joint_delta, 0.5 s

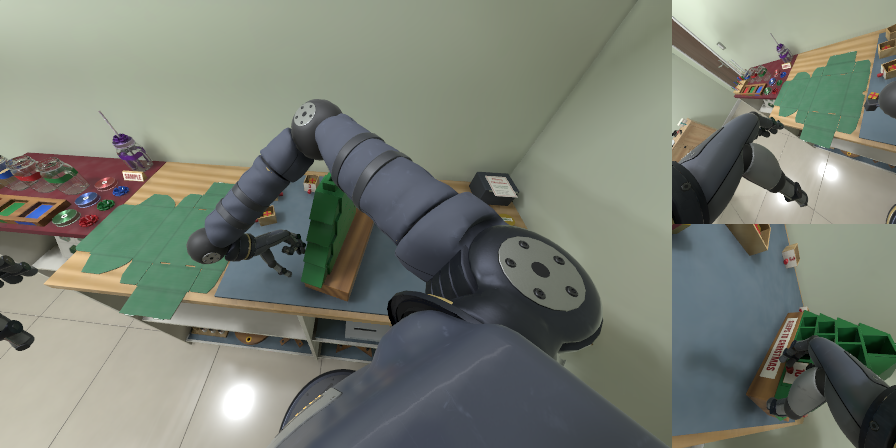R joints 95 11 -127 93 95 -106 126, 418 -177 88, -56 -30 -77, 47 -88 0, 58, tips 15 10 124, 24 83 125, 7 83 125, -10 40 66, -22 39 60. L joints 113 56 -91 130 76 -86 74, 460 180 332, 0 0 -100, -100 0 0, 96, tips 15 12 123, 21 -106 124, 4 -106 125, -13 -107 122, -28 -104 102. Torso joints 751. Base. Head -42 50. Camera 108 -51 618, 48 -43 -77, -67 -74 0

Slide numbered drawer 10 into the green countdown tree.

R498494502482500496487504t500498500i500502500m499502500r500500500l501500500 L500500500500500500499500 B500500500
